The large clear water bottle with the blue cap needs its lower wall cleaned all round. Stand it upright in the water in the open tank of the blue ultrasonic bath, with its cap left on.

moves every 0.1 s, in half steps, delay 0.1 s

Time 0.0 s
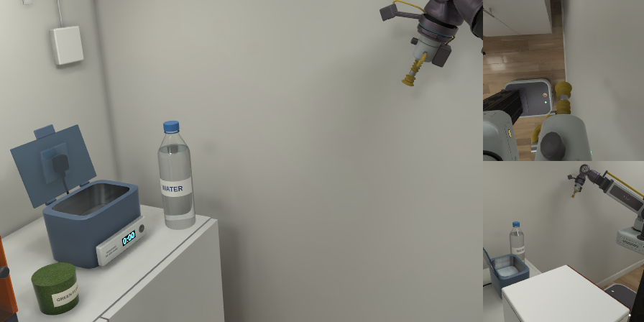C520 R576551485468592523528486595040e598518453

hold
R494500499
R485502499504498501500
R467506498508496500500
R446508496513494501500
R419512496517490502500
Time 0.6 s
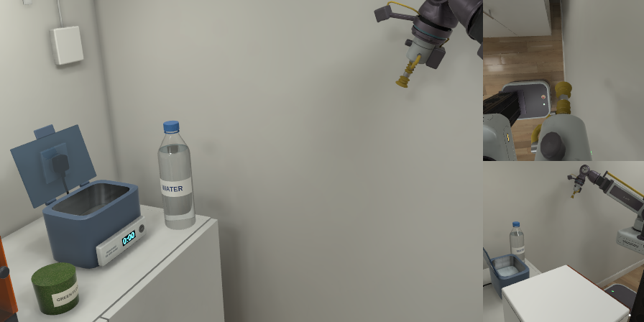C520 R570552485467591526525482595040e594519451

R401514496523486503500
R388516497527484502500
R384518496528484504500
R385520498528484504500
R385520498528484506500
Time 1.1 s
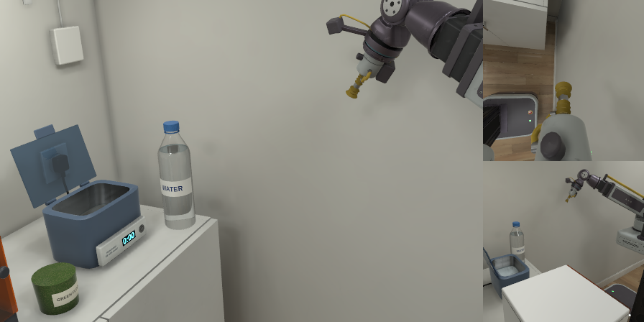C520 R544556484461583541514462591040e574526445

R385520500528482506500
R385520502528482506500
R386522504528482506500
R386524506528480506500
R387526508526480506500
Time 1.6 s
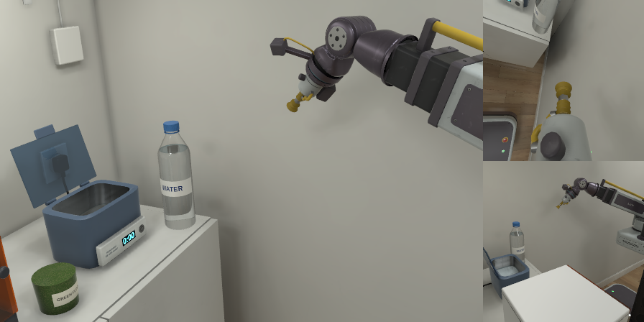C520 R512562485450568553502440580040e555535442

R385526510527480508500
R386528514529480510500
R389532516529478510500
R392534521524480507500
R395536526516486507500
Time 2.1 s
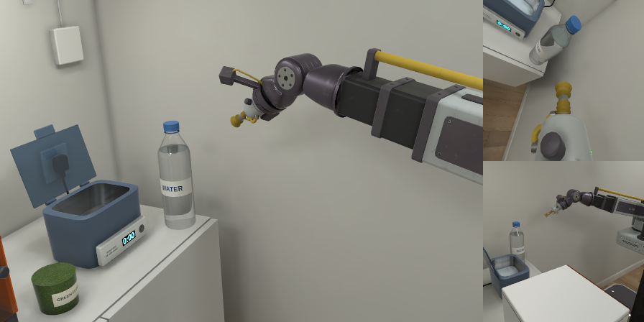C520 R487569489437554557494424565040e536547445

R407536532509492504500
R425536532
R449528526
R468520520
R484512512
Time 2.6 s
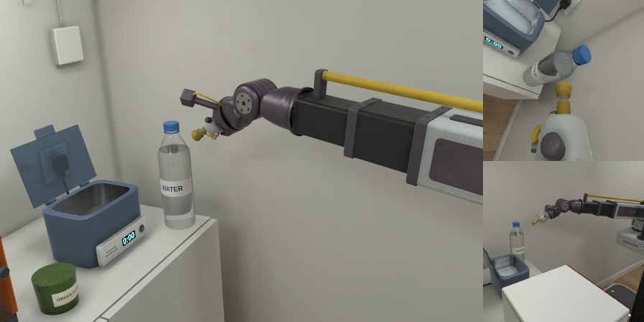C520 R470577496435550557493422562040e521555452

hold
hold
R500498500
hold
hold
R500498500
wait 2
R500500500500500500460
R497504505
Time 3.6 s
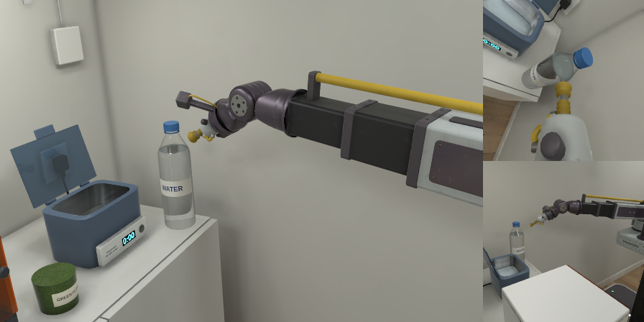C520 R469577496435550557493422562040e520555453

R490508511
R480518519
R473526527
R470530530
R472528529
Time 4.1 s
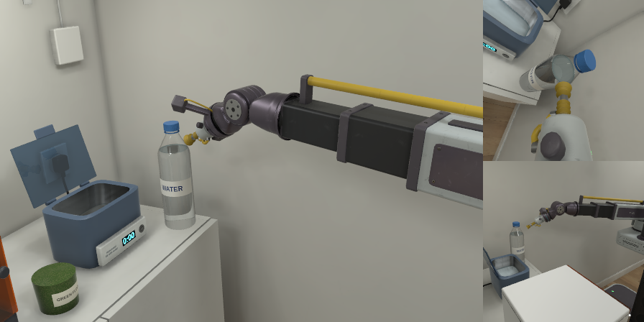C520 R465582501435550557493422562000e515559458

R478518520
R487512513
R493506506
hold
hold
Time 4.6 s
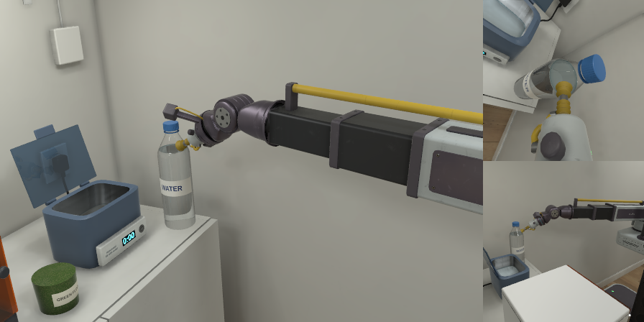C520 R461585504434550557494422562000e512561461

hold
R497500503
R491500506
R485496514
R478492520
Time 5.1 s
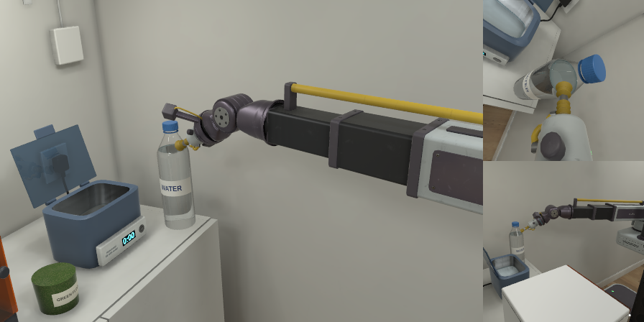C520 R460584505435550557493422562000e510561462

R474478522
R474462518
R481438506
R492416492
R491402479502498501500
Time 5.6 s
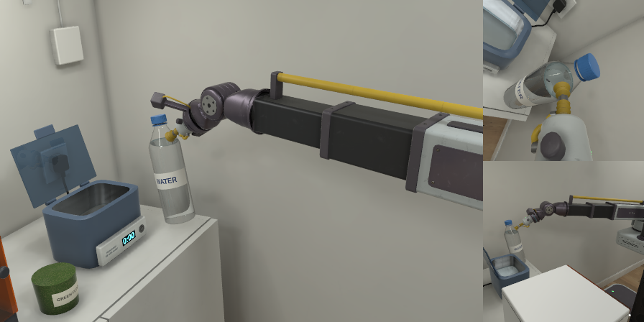C520 R455574508435551556493422562000e505552465

R485396471502494501500
R471398462503490503500
R459408458501486504500
R441428456501484504500
R428448457502482501500
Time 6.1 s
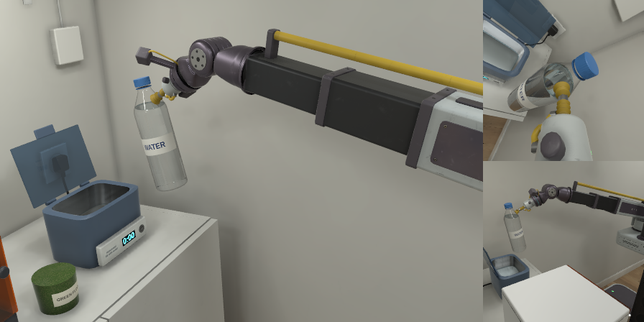C520 R448553501430549552490421561000e500533460

R412470457502484501500
R404484457502488501500
R401496462
R408502466500496502500
R425504470
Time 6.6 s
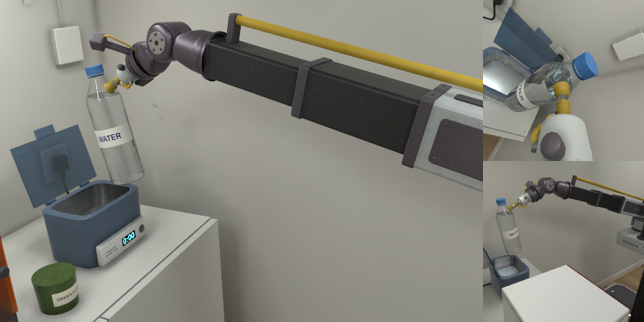C520 R423549490425548546485420558000e480531455

R441502477
R461500484
R477498491
R490498494
hold
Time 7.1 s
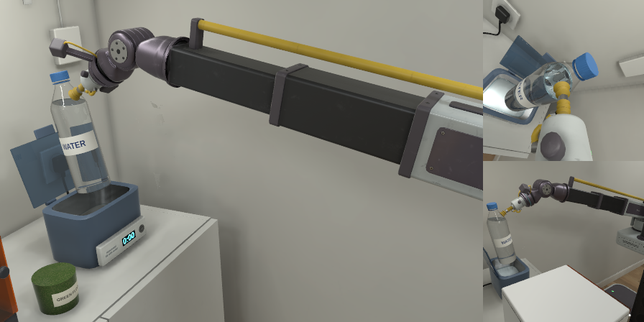C520 R413550487425548545485420559000e471532453

hold
hold
hold
hold
R504496499
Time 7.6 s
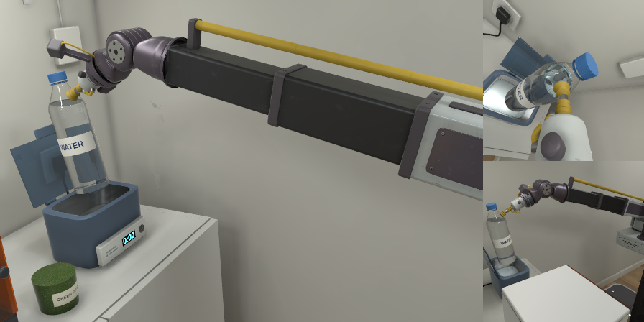C520 R413550487425548545485420559000e471532453

hold
R503496497
hold
hold
hold
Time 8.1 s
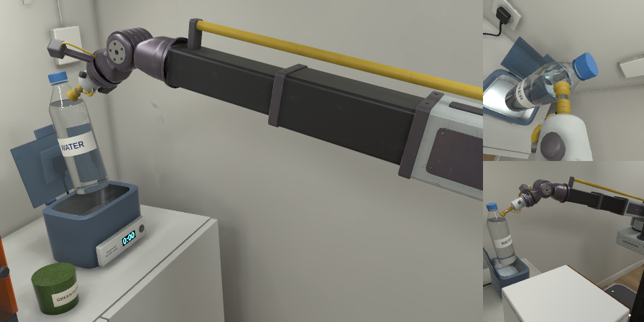C520 R414550487425548545485420559000e471532452

R501502498
R500512498
R497530497
R497546495
R499558494
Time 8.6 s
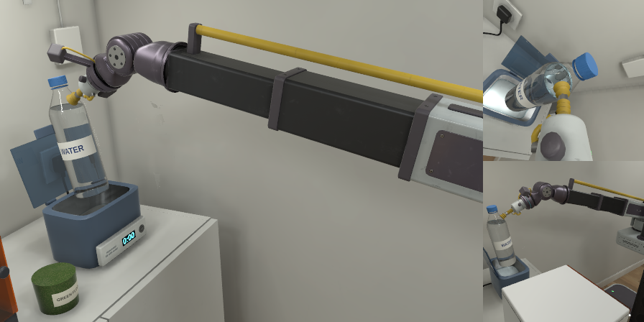C520 R413554486424548545485420558000e471537452

R501558498
R502552500
R502538500
R503522497
R505510497
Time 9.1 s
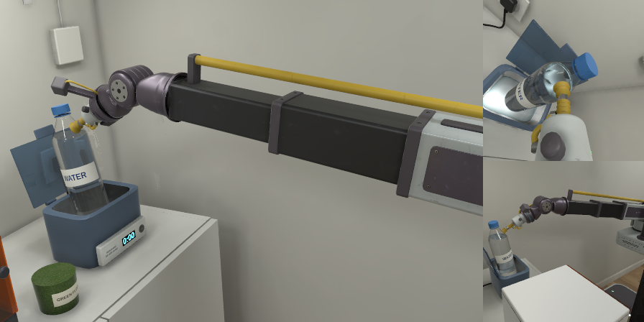C520 R413568486424548545485420558000e471548451

R511502495
R521502493
R533506490
R540508487
R536506487
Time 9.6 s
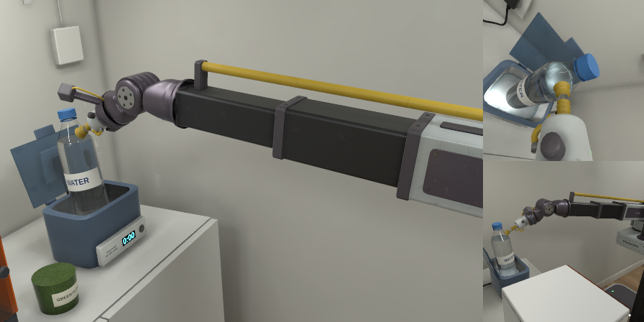C520 R418569484424547545485420558000e476549449

R524504490
R511502495
hold
hold
R500502500500500498530
